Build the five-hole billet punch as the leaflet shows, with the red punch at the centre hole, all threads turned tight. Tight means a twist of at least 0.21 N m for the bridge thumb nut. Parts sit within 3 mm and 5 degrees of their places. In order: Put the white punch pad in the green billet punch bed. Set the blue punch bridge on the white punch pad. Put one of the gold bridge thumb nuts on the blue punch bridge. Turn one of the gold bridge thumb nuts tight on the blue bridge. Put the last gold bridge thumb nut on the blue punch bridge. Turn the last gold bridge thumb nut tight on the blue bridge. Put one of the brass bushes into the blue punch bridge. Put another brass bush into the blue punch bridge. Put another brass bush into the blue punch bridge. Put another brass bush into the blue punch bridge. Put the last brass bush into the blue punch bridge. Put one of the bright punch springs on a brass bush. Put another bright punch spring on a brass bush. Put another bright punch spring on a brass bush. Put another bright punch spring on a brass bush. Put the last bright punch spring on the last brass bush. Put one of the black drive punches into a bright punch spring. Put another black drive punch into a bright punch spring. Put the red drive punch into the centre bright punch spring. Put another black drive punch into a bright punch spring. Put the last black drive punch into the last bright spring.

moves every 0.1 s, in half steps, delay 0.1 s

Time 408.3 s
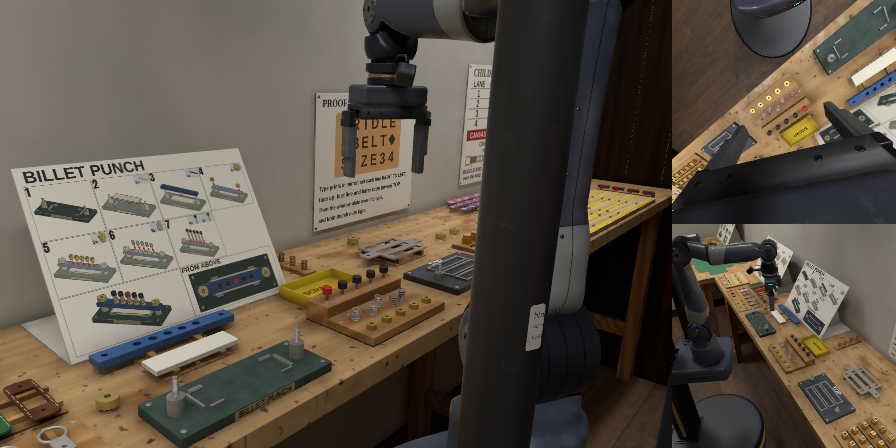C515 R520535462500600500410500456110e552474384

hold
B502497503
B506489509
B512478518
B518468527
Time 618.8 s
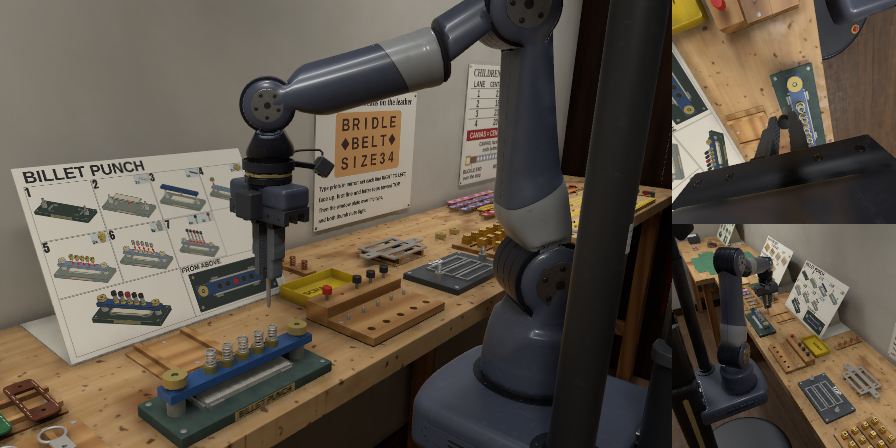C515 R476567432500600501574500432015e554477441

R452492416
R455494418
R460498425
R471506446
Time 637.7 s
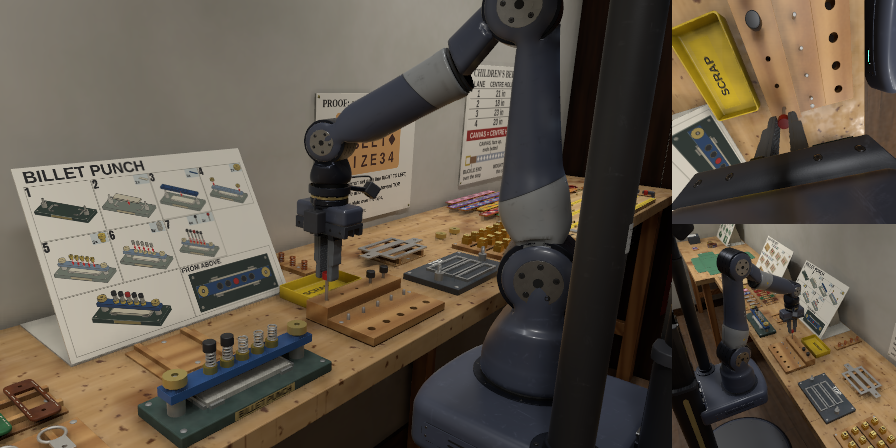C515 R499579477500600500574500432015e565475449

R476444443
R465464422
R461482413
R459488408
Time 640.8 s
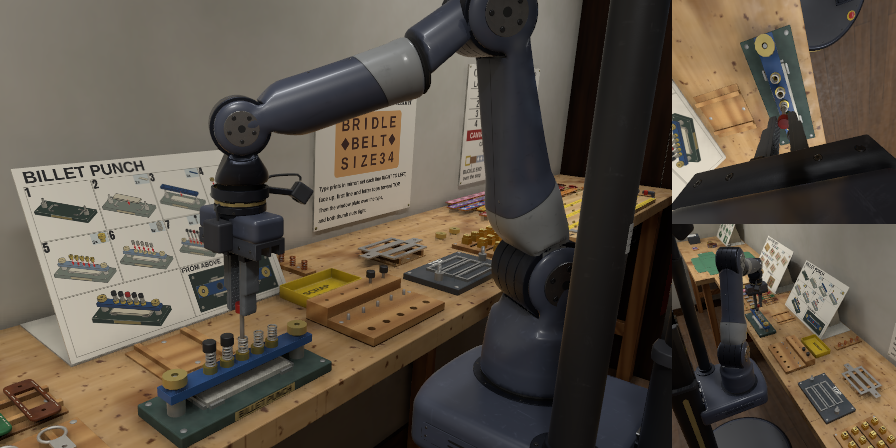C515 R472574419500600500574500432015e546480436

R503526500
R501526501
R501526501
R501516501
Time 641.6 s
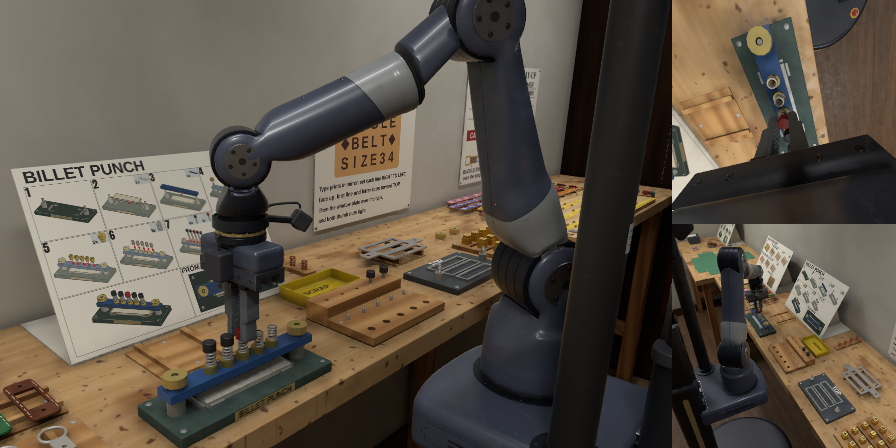C515 R472582418500600500574500433017e543481435

hold
hold
R501490501
R501478501
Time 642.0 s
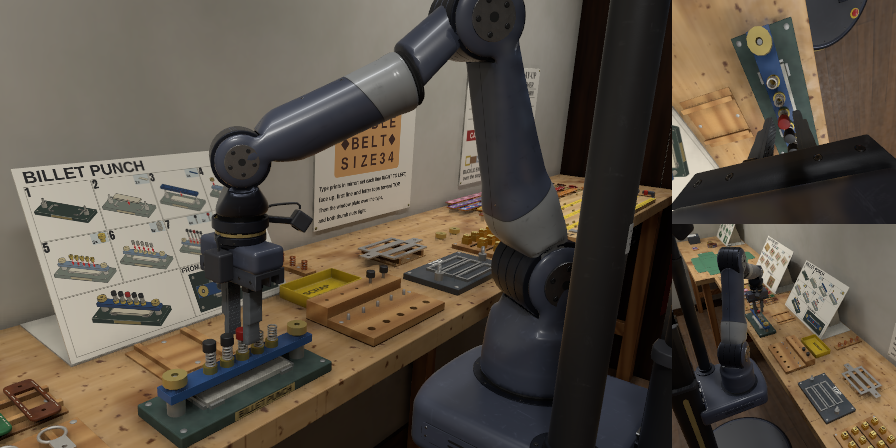C515 R472581418500600500574500433027e543481435

R511468515
R524462541
R540470569
R550488584
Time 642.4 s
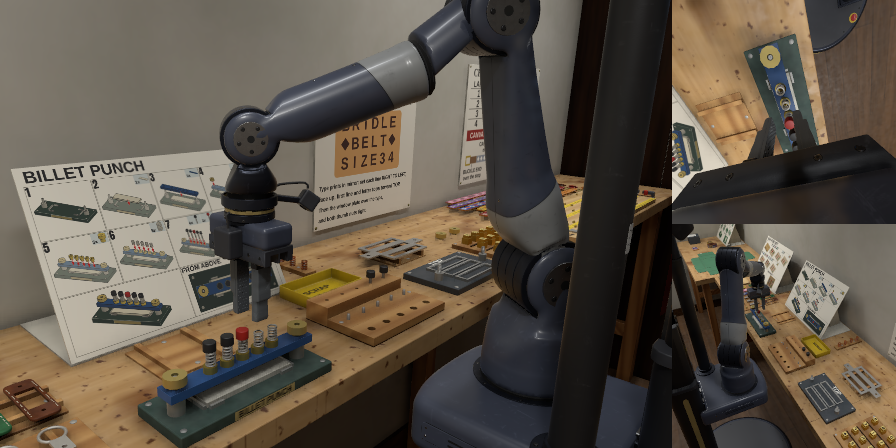C515 R477575427500600500574500432027e551478439

R555504591
R557508595
R557508598
R557506598
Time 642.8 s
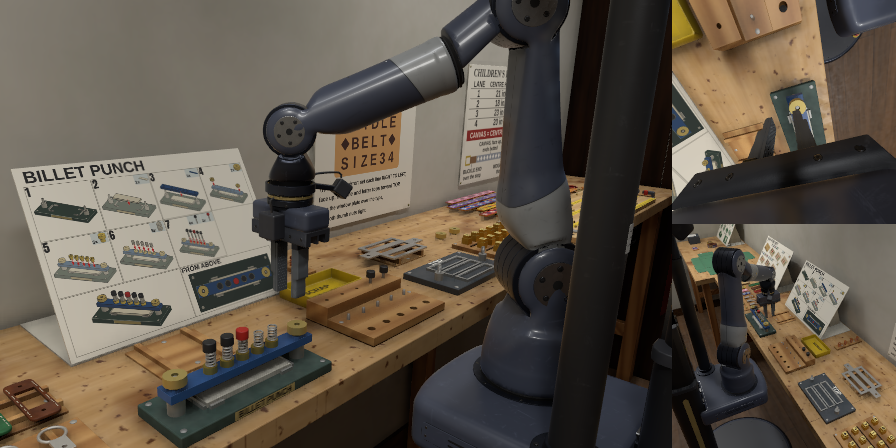C515 R489576447500600499574499432027e562475444

R555506597
R555508597503500500500
R555508597
R557508595
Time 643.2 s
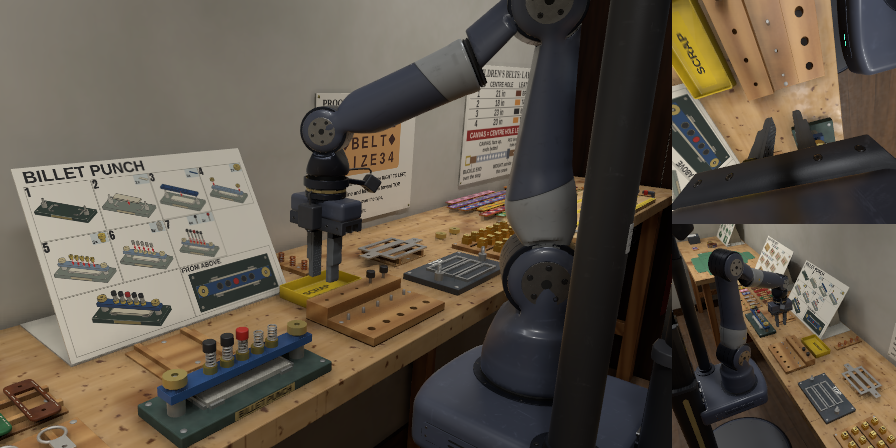C515 R501578467500600499574500432027e569475446

R557508595
R555508597
R555508597
R554510592
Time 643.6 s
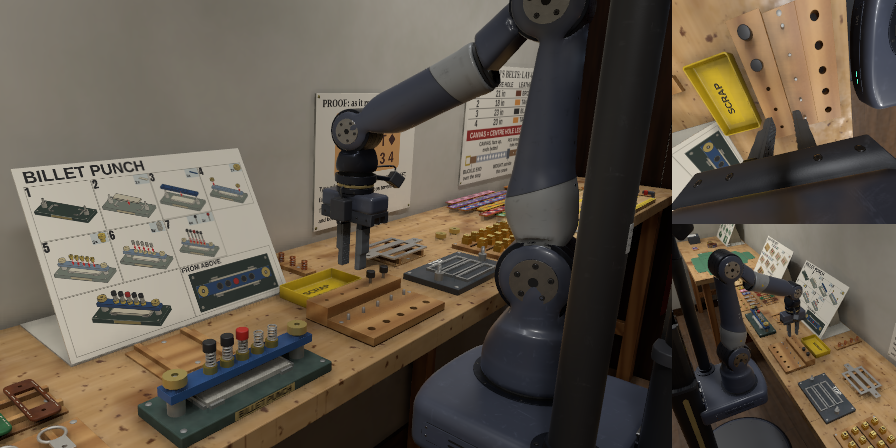C515 R513580488500600499574500432027e571475448

R543514575
R529520551
R514518529
R506510514
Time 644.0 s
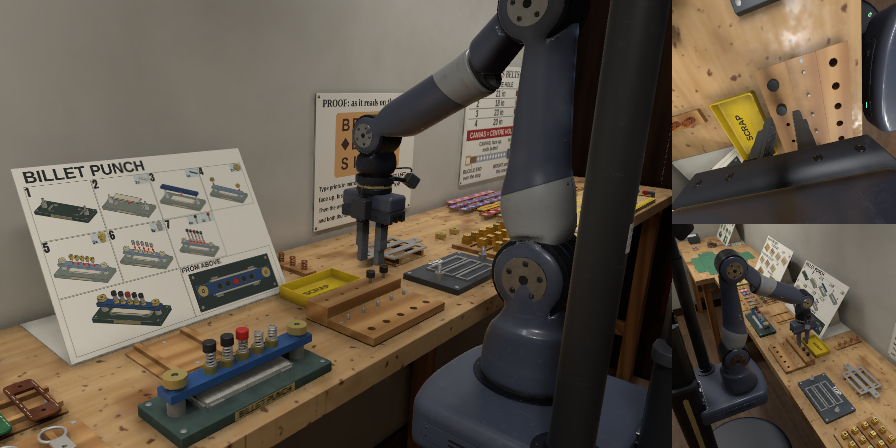C515 R520583499500600499574500433027e568475452

hold
hold
hold
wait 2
R499500499
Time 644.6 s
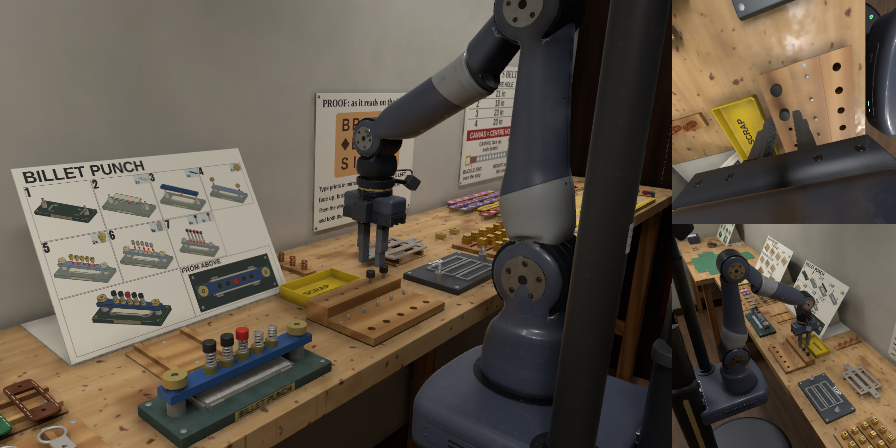C515 R520583500500600500574500432027e568475452

hold
hold
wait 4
R503510500
R503522500
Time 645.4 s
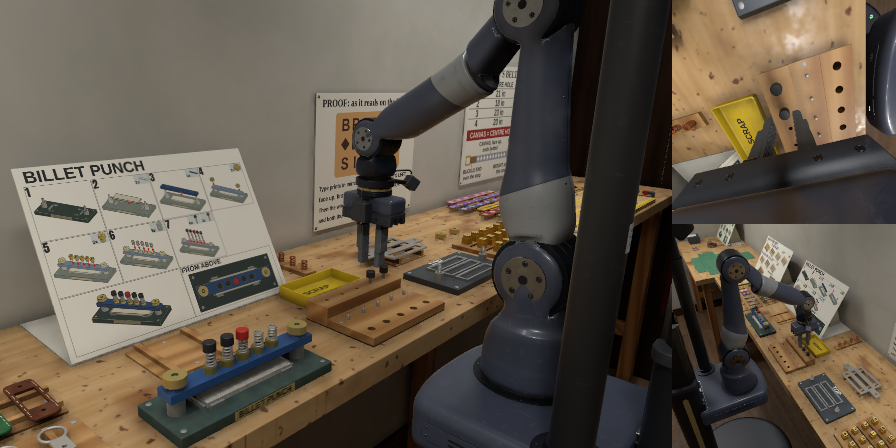C515 R520584500500600500574500432027e568475453

R503528500
R501526499
R501516499
R500506500
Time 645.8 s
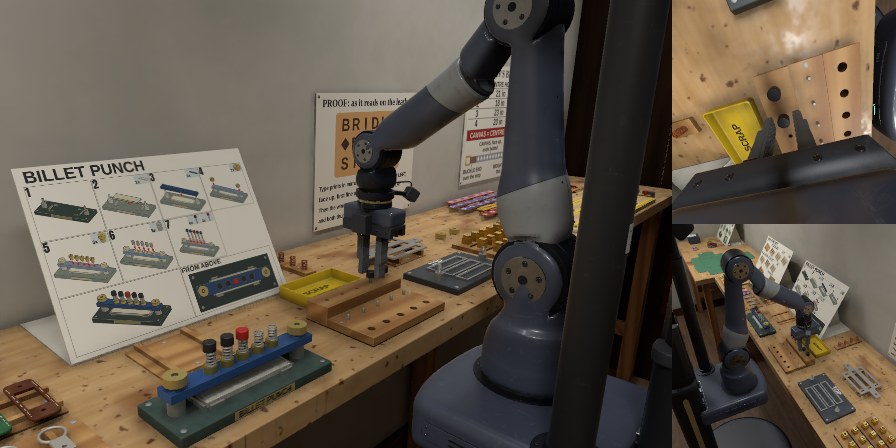C515 R520590499500600500574500432027e565476455

hold
R501500501
R501500501500500500473
hold
hold
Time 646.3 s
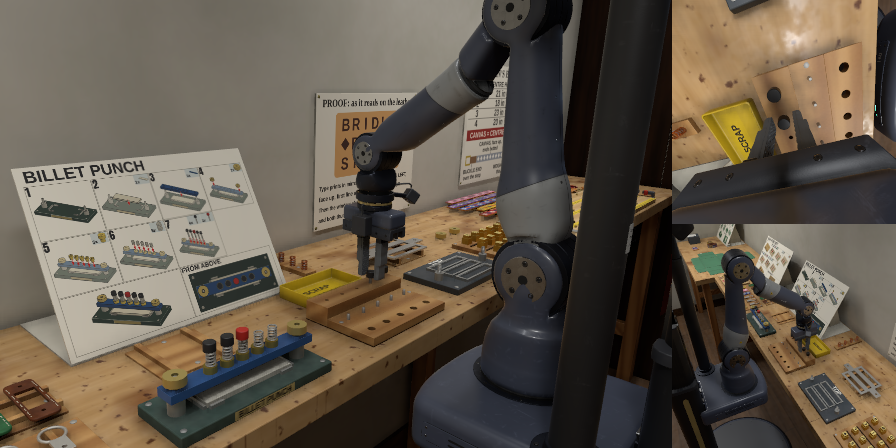C515 R520590500500600500574500432021e565476455

hold
hold
hold
R500496500
R500484500
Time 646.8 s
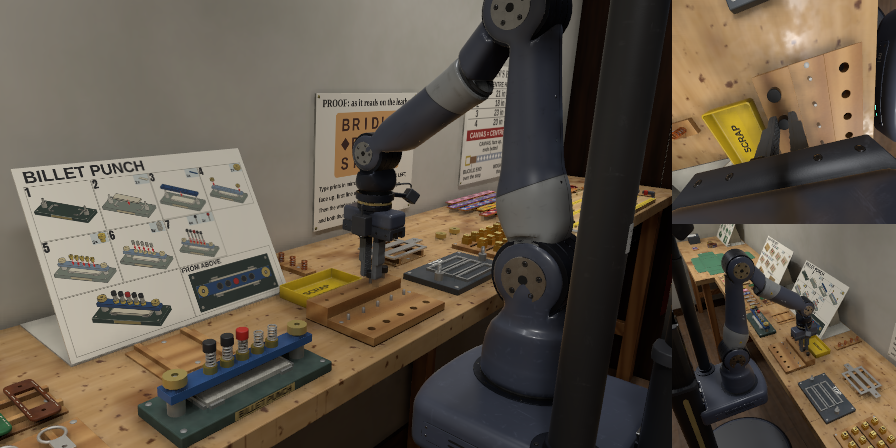C515 R520590500500600500574500432015e565476455

R501468499
R503446500
R498432496
R485434472
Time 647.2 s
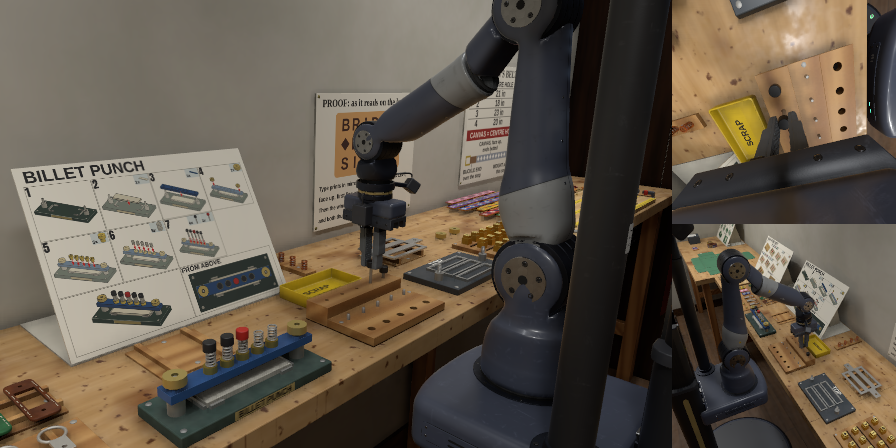C515 R520581499500600500574500432015e570475450

R469444445
R458466424
R454482414
R451490412
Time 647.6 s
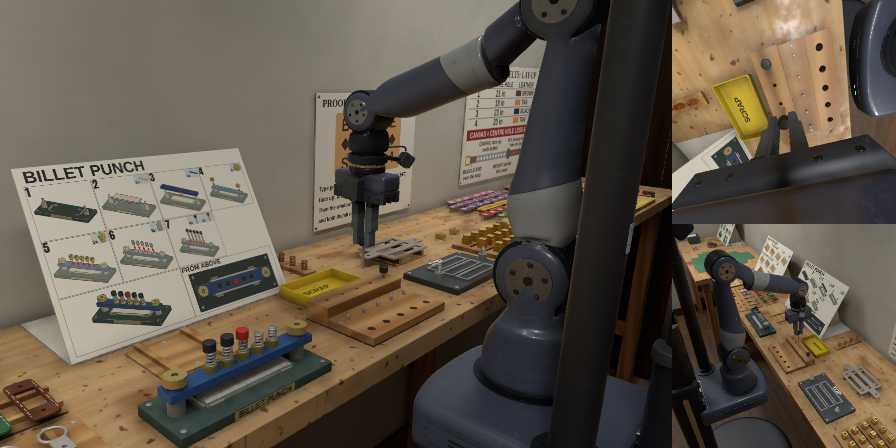C515 R513571487500600501574500432015e575474445

R451492412
R451494412
R449494410
R451492412
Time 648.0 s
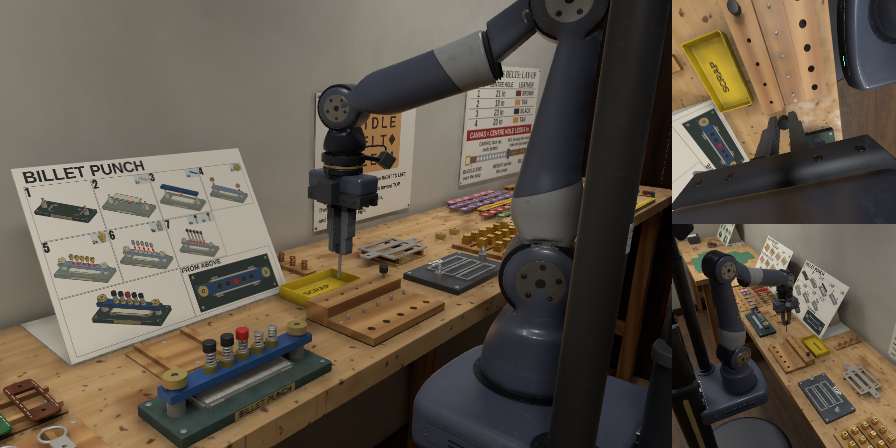C515 R502569468500600501574500432015e574474444

R449492410
R451492412
R451494412
R452494410
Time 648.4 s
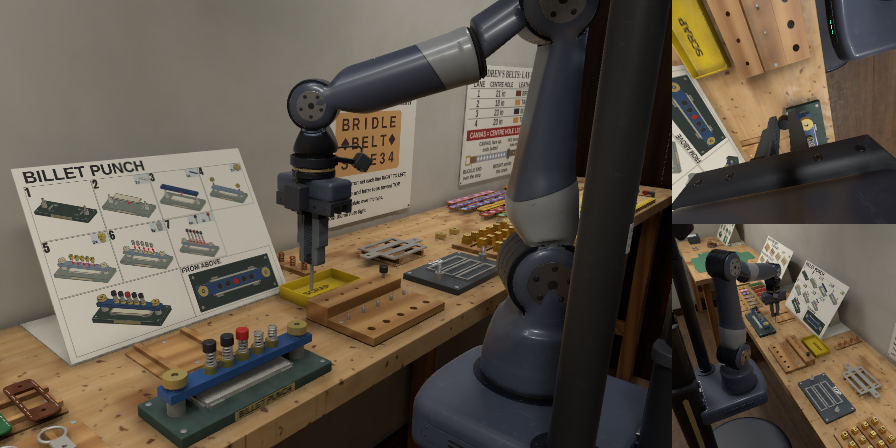C515 R491567448500600501574500432015e566475444

R452494413
R452494416
R458498424
R471508443
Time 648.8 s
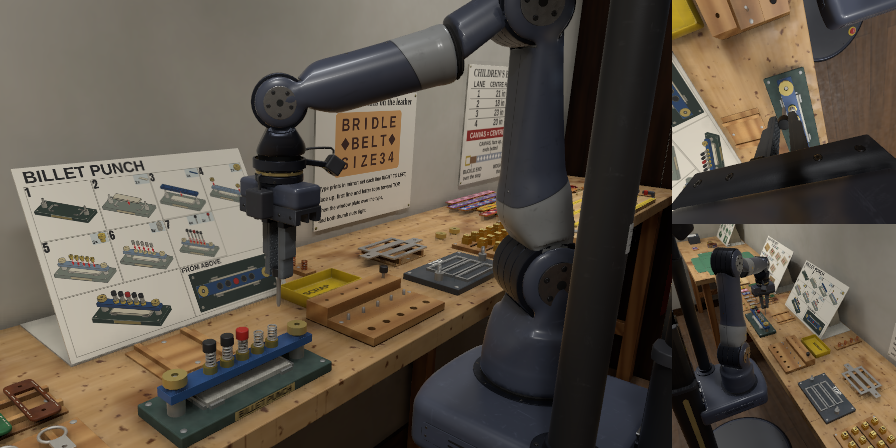C515 R480566430500600501574500432015e557477440

R481514464
R491510486
R499504499
hold
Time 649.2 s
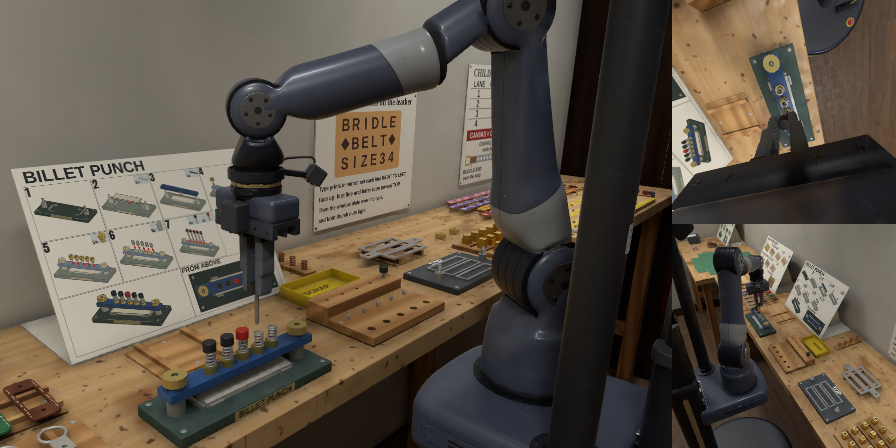C515 R476568423500600500574500432015e553478438

hold
R501498501
hold
hold
R503498503
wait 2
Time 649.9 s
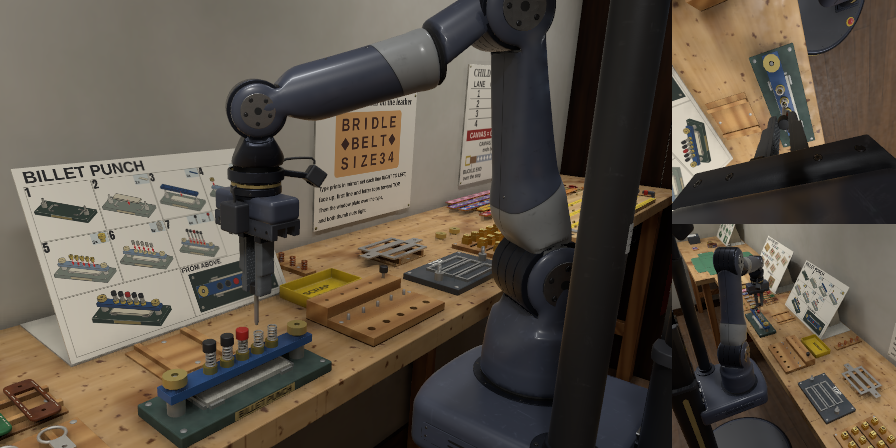C515 R477568423500600500574500432015e553478438

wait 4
R504504501
R504512501
R501520501
R501524501
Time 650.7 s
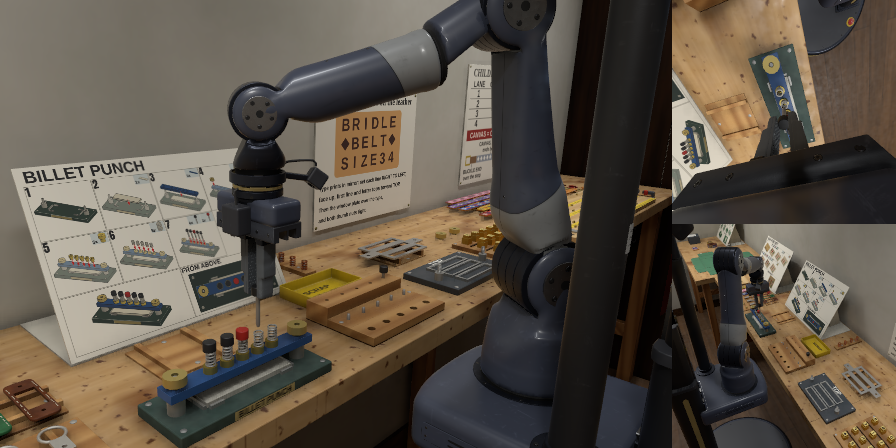C515 R477570423500600500574500432015e552478438

R501526501
R503526503
R501526501
R501526501
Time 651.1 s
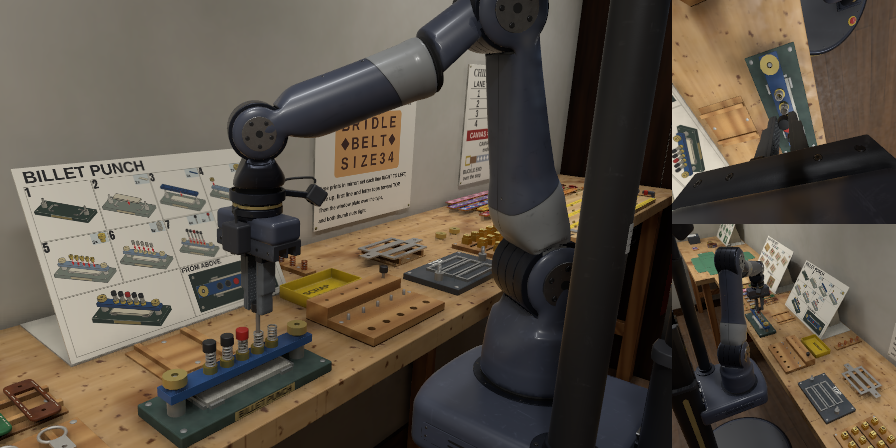C515 R477576423500600500574500432015e550479438

R503528500
R503526503
R501514501
hold
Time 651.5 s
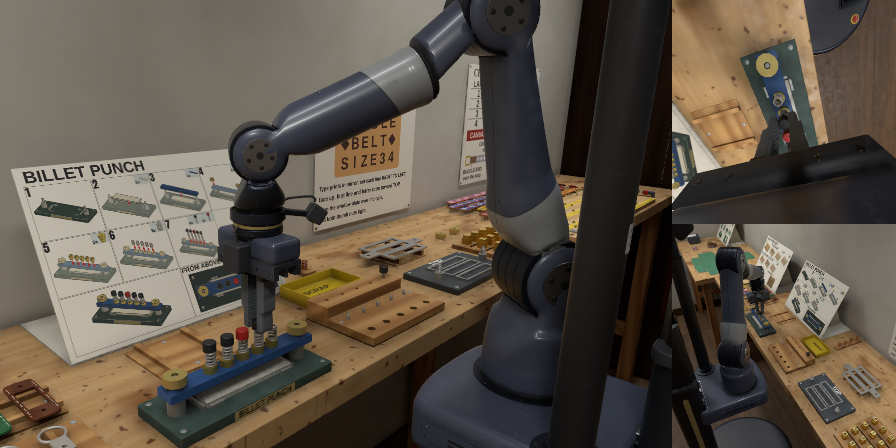C515 R477582423500600500574500432015e547479437

hold
hold
R503498503500500500512
hold
hold
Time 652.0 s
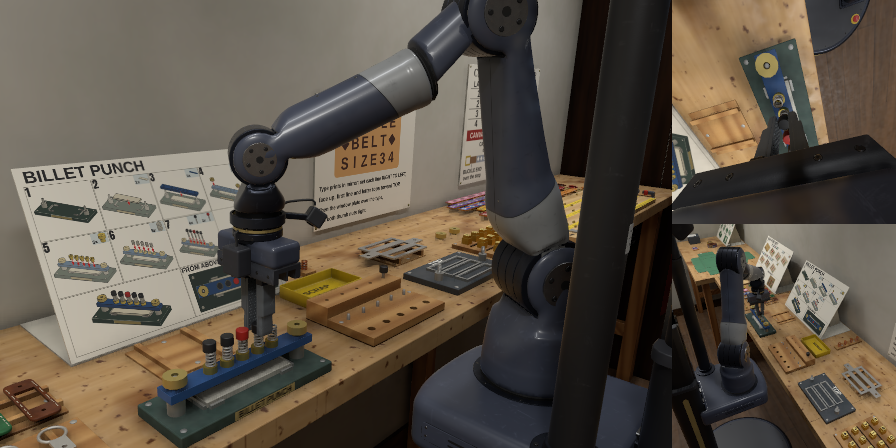C515 R477582423500600500574500432022e547479437

hold
R500492500
R500480500
R509468514
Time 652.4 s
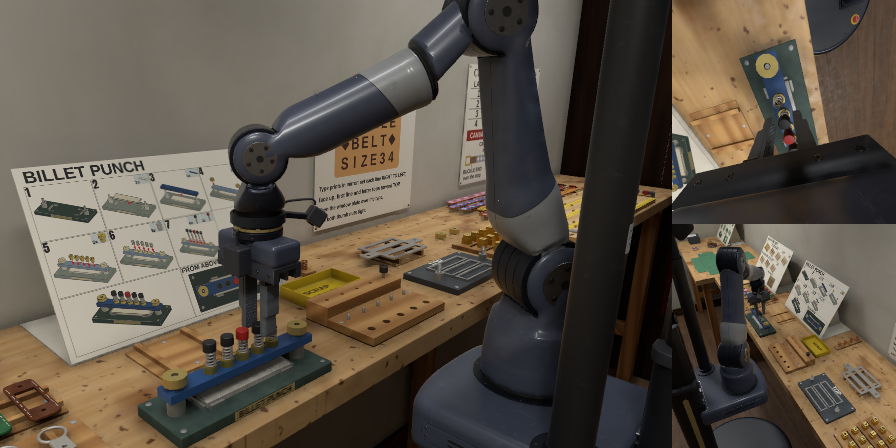C515 R477581423500600500574500432027e548479437

R523462537
R537470561
R546488577
R552500588
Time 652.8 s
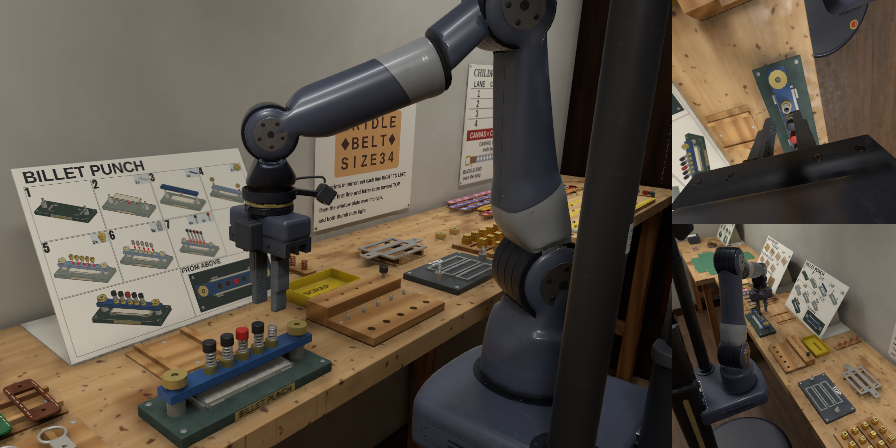C515 R482574433500600500574500432027e558476442

R552506588
R553506587
R552506588
R554506590
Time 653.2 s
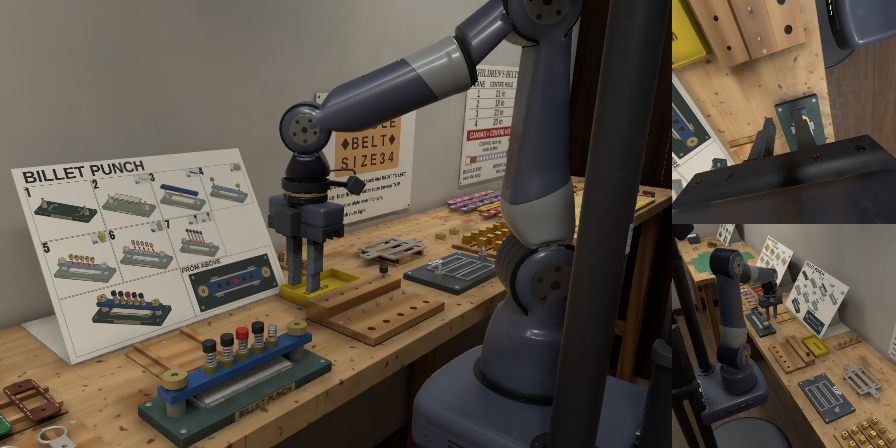C515 R494576451500600500574500432027e567475445

R554508590
R554508590
R552506591
R552506591
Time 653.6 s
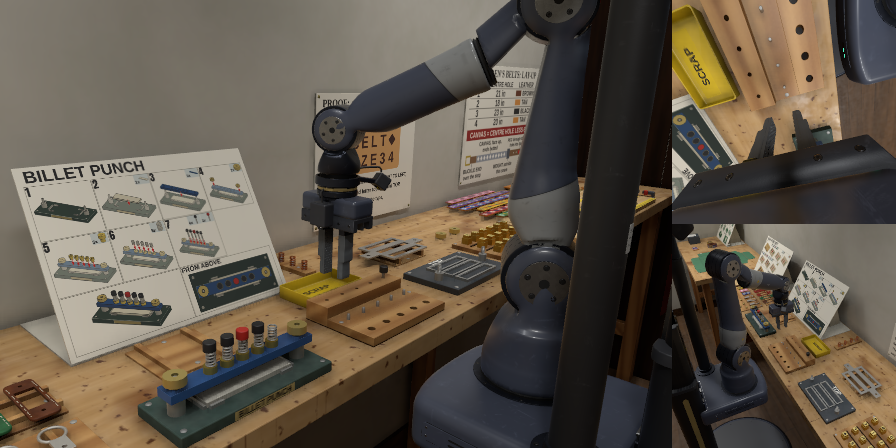C515 R505577470500600499574500432027e573474445

R554508590
R552508588
R552506588
R551508587
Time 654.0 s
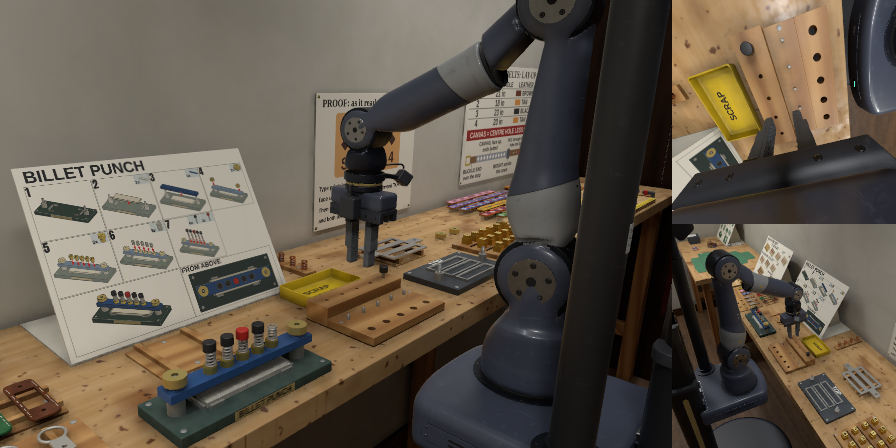C515 R517579489500600499574500432027e572474447

R546510583
R539514570
R526520546
R514518523
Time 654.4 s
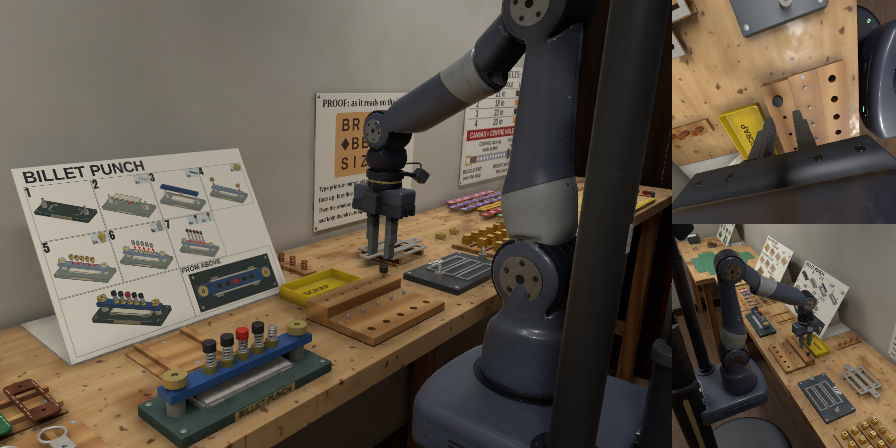C515 R526582505500600499574500432027e569475453

R505508510
R503502503500502500500
hold
hold
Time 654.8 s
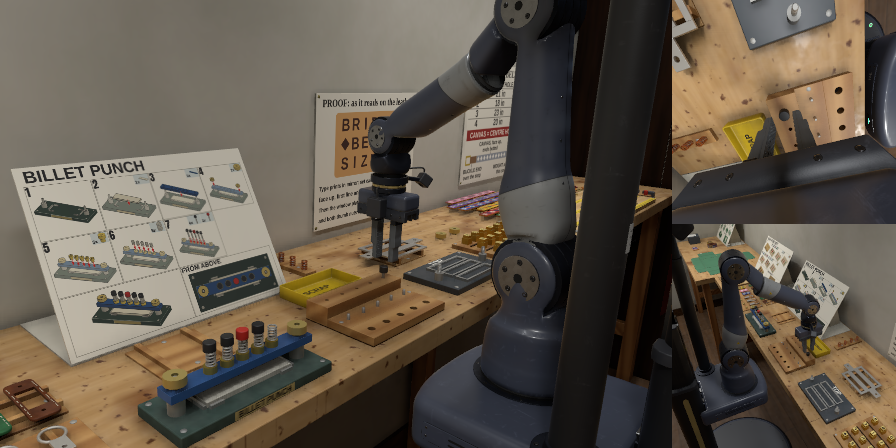C515 R527583507500600499573500432027e569475454

hold
hold
R499500499
hold
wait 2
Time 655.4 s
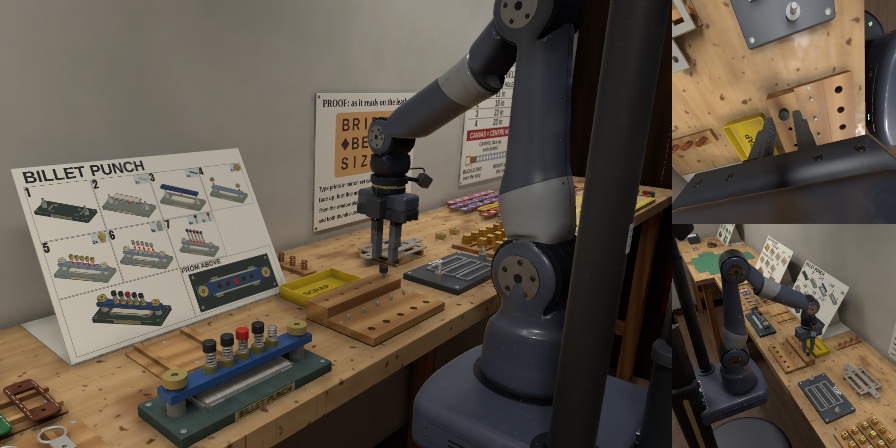C515 R527584507500600500573500432027e569475454

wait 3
R500510500500498500500
R500522497
R501526499
R500524500
R500516500503500500500
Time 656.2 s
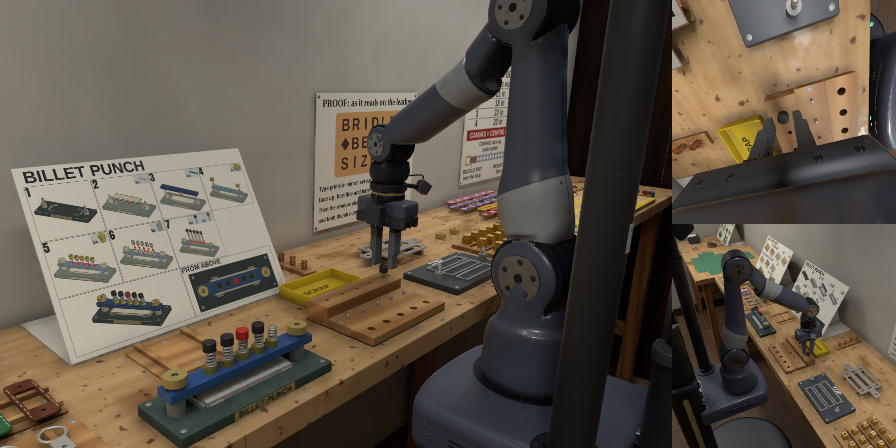C515 R527588507500600499574500433027e566476457

R500508500
R501502501500500500500
hold
hold
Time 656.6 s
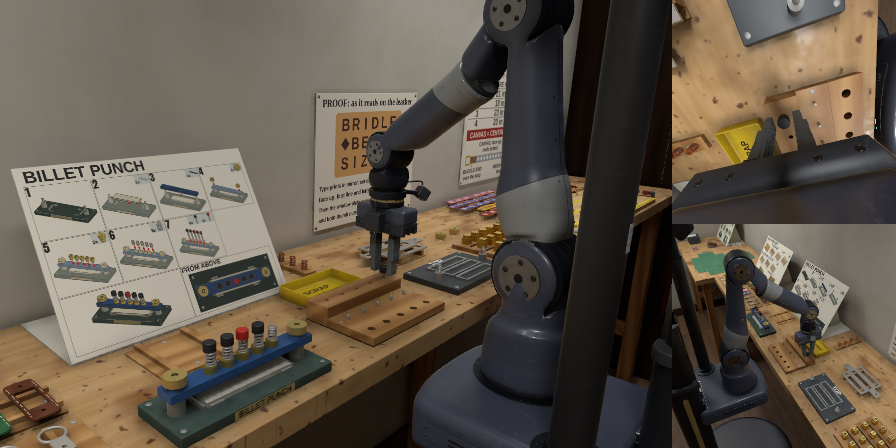C515 R527590507500600500574500433027e566476457

R501498499500500500473
hold
hold
hold
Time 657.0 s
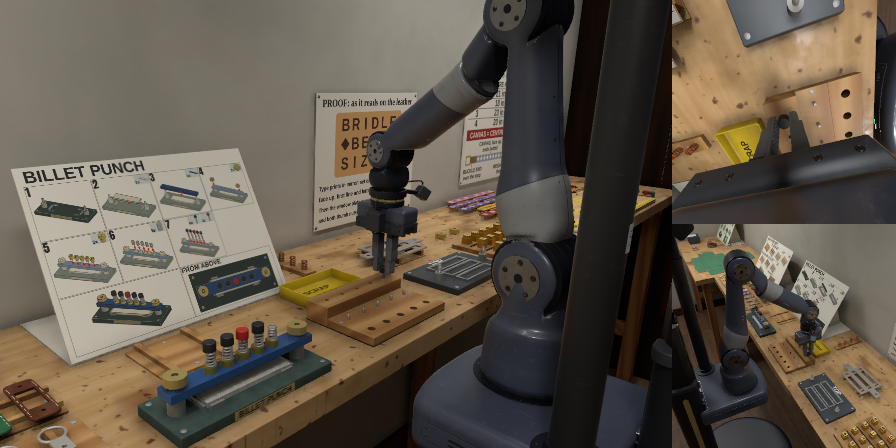C515 R527590507500600500574500433016e566476457

R500498500
R500486500
R500468500
R501446501
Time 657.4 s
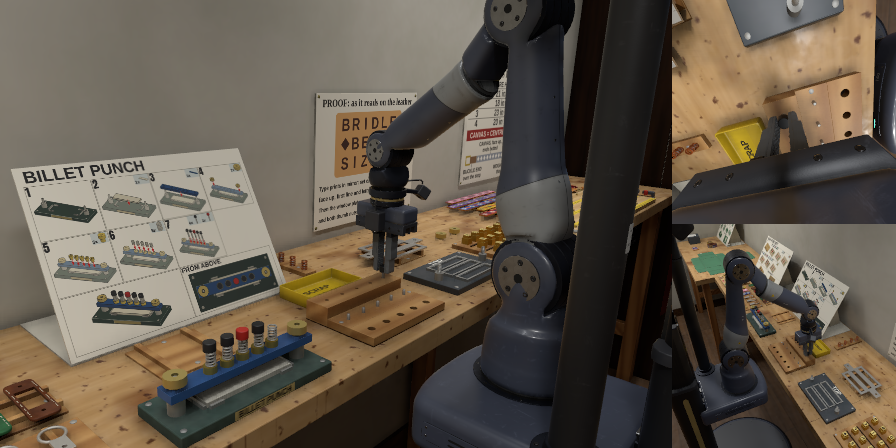C515 R527588507500600500574500433015e568475455

R498430496
R484434470
R466446442
R455466421
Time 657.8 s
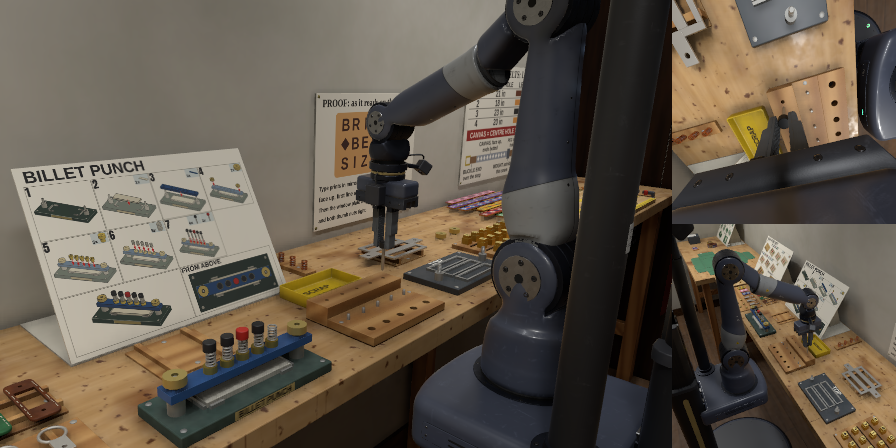C515 R524574502500600501574500432015e574474447

R451482412
R448490409
R448492409
R448492409
